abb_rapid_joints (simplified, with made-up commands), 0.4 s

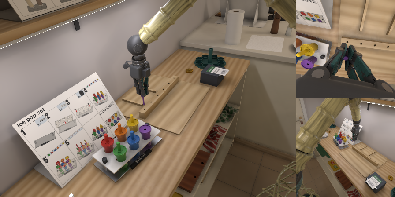R joints 134 6 18 88 -23 -51 47, 837 -128 1026, 1 0 -100, -40 -92 0, 8. Torso joints 648. Base. Camera 493 711 1616, 29 -76 -58, -95 -30 -8
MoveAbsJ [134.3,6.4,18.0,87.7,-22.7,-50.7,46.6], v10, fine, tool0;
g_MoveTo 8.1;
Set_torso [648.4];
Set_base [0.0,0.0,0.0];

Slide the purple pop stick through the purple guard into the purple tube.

MoveAbsJ [138.2,1.6,21.8,89.4,-19.9,-52.8,51.4], v300, fine, tool0;
g_MoveTo 0.0;
Set_base [0.0,0.1,0.0];
